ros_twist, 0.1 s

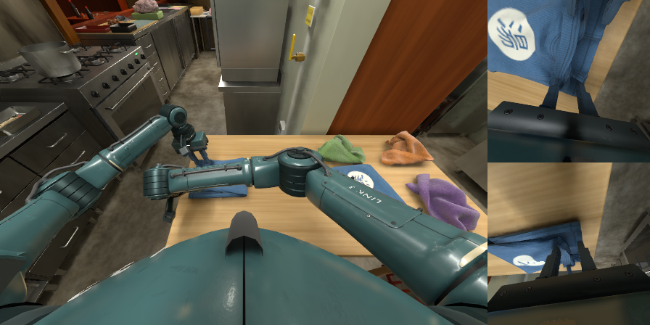R 418 167 841, 53 -9 -84, 0 99 -10, 32. L 533 166 840, 0 -21 -98, 0 98 -21, 32. Base. Head 0 49. Camera 107 0 1315, 66 0 -75, 0 -100 0

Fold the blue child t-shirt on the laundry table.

right_twist: {linear: {x: -0.002, y: -0.002, z: -0.005}, angular: {x: 0.05, y: 0.00, z: 0.00}}
right_gripper: {position: 0.032}
left_twist: {linear: {x: 0.000, y: -0.001, z: 0.000}, angular: {x: 0.09, y: 0.00, z: 0.00}}
left_gripper: {position: 0.032}
cmd_vel: {linear: {x: 0.000, y: 0.000}, angular: {z: 0.00}}
head: {pan: 0.00, tilt: 0.00}
